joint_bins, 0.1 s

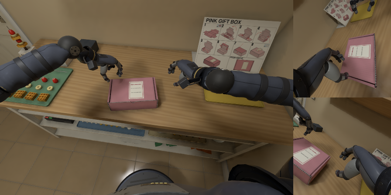R joints 67 69 -81 134 22 -52 80, 510 -186 191, 35 22 -91, 92 11 38, 44, tips 15 17 125, 24 76 126, 6 76 125, -10 40 66, -21 39 60. L joints 77 39 -79 91 85 -54 -7, 585 85 160, -1 -3 -100, -55 84 -2, 44, tips 14 -17 124, 24 -76 126, 6 -77 125, -10 -40 66, -21 -39 60. Torso joints 721. Base. Head -8 54. Camera 123 -10 603, 58 -8 -81, -14 -99 0

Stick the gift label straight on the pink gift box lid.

128 128 128 128 128 128 128 117 128 128 128 128 128 128 128 128 128 128 128 128 128 128 128 126 139 131 136 124 133 139 116 128 128 128 128 128 128 128 128 128 128 128 128 128 128 128 128 128 128 128 128 128
